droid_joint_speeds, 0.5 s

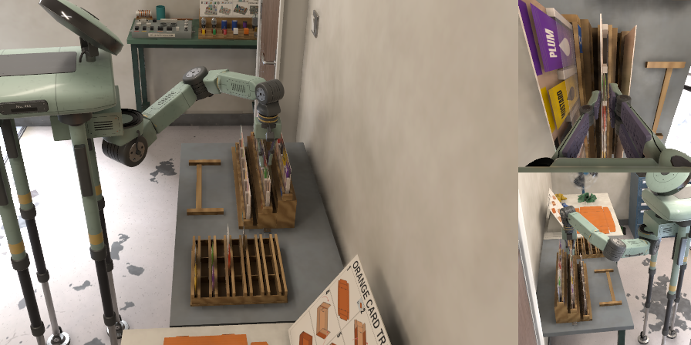R joints -41 108 73 102 68 102 33, 674 -113 184, 0 0 -100, -99 17 0, 14. Torso joints 608. Base. Camera 222 -1566 1108, 24 81 -54, 97 -26 4

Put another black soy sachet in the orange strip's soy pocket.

[0.17, 0.09, -0.03, 0.00, -0.10, 0.00, -0.20, 0.86, 0.000, 0.000, 0.000, 0.000]
